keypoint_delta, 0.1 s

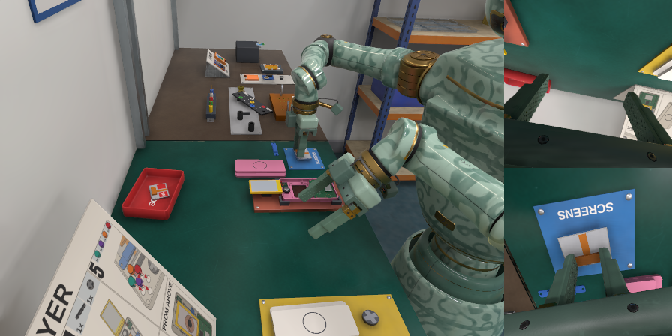R 156 508 862, 0 100 0, 14 0 -99, 28. L 130 434 507, -70 71 -5, 7 0 -100, 92. Base. Camera 1338, 2 56 83, 100 -4 0

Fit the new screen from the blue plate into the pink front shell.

R500491499501499492499499508 B500500500
